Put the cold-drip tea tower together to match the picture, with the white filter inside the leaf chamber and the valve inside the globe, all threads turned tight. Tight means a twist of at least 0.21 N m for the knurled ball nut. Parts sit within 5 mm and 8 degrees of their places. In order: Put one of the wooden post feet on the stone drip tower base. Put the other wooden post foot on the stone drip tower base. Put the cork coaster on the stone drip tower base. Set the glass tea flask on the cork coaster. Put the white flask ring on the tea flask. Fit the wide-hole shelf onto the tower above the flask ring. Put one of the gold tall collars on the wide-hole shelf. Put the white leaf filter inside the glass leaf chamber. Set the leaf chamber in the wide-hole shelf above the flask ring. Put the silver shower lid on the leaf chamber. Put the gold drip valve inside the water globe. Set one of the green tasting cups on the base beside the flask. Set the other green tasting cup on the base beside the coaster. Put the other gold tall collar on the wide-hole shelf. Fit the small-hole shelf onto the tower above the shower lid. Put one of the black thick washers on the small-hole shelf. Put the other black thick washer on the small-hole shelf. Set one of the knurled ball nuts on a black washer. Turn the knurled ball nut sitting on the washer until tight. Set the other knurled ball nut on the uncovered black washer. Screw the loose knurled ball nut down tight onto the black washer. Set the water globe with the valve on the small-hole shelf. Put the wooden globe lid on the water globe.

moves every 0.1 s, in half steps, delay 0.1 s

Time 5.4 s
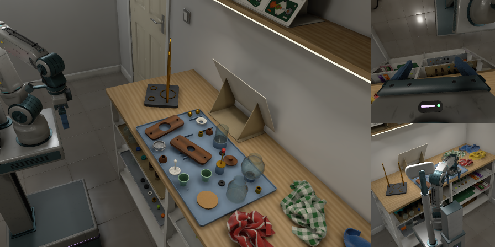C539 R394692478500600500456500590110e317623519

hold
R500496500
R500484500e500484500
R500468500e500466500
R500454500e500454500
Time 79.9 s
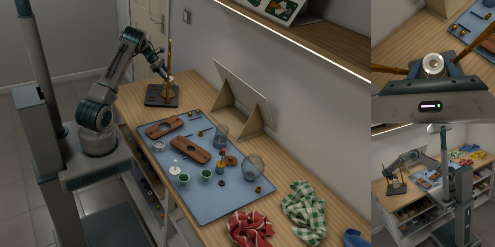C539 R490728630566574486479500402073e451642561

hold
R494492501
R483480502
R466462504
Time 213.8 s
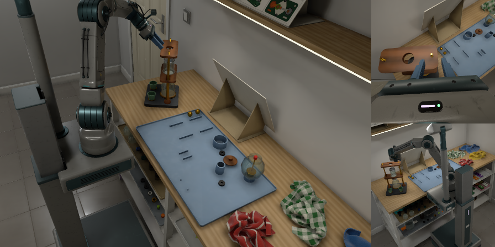C539 R482669606568573499499499400041e423602524

R557548390500506507500
R560548390500506507500
R559548391501506508500
R557548390501506508500
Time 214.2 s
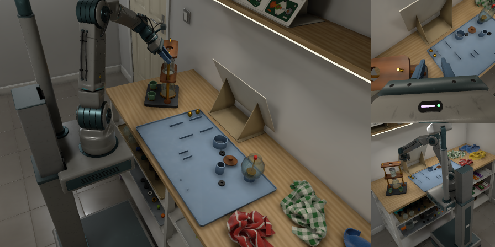C539 R494679584565576497496500400041e426597511

R557548390500506507500
R557548390500506507500
R560546390501506506500
R558546388501506506500
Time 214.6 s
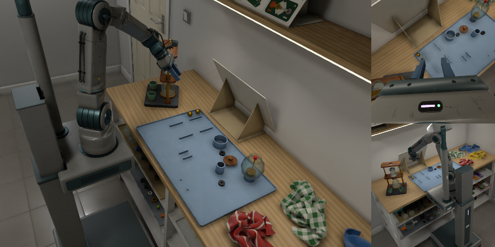C539 R506689561560579495492500400041e429595502

R557548390500504507500
R557548393501504508500
R559548391502506507500
R559548391501506506500e528508516
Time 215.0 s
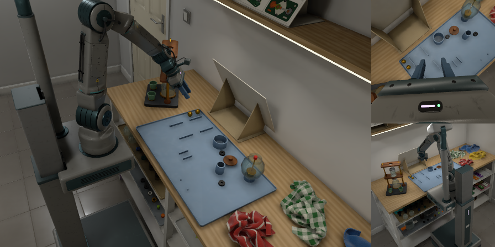C539 R518699539556583493489500401041e432595499

R557548390500506507500e536510522
R557546393500506507500
R557546393501506506500
R556546394501504506500
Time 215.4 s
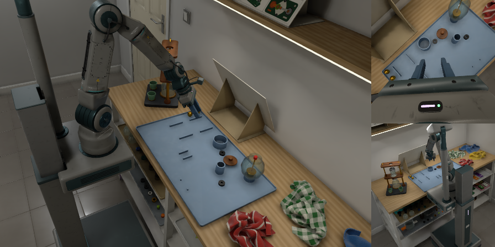C539 R530709516552585491484500401041e440597502

R554544397501504506500
R554542397502506507500
R554544397502506507500
R555544393501504506500
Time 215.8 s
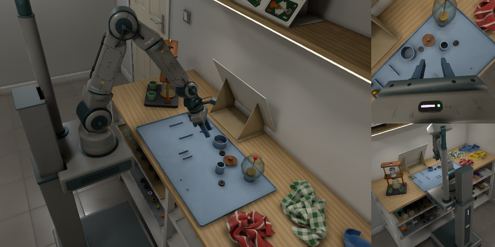C539 R542718495547588490481500402041e456601498

R555548393501504506500
R555552393502506507500
R549566404501506506500
R540582422502504504500
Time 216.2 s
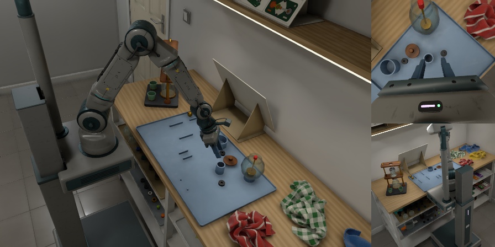C539 R554728474543590490477500403041e472608483

R525578451
R512560474500502500500
R503534492
hold
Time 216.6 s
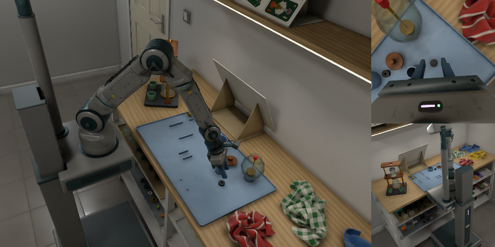C539 R560743462541591490475500403041e485618475

hold
hold
hold
R500502500
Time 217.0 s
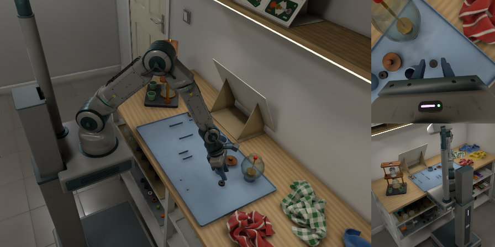C539 R560745462541591489475500403041e487619476

R498516499
R497534500
R496552502
R497560500
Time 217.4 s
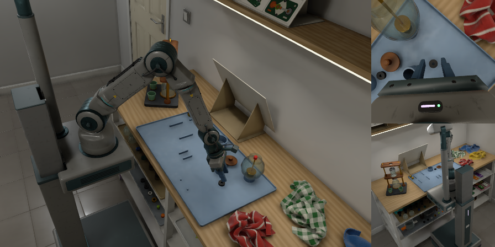C539 R560748462541591489475500403041e489621477

R497550500
R500534500
R500514500
hold
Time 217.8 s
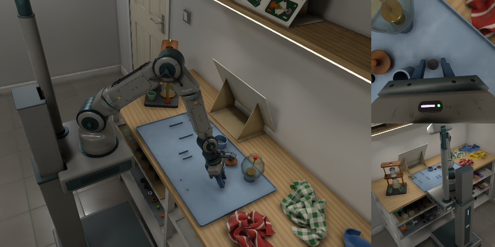C539 R559758462541591489475500403041e495628480

hold
R500500500
R500500500500500500494
hold
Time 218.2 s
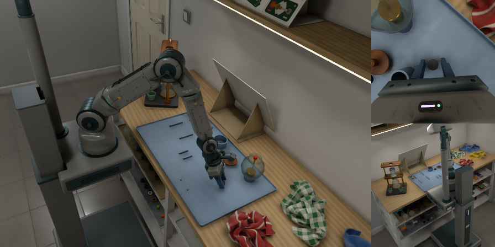C539 R559759462541591489475500403041e495628480

R500500500500500500494
hold
R500500500500500500494
hold
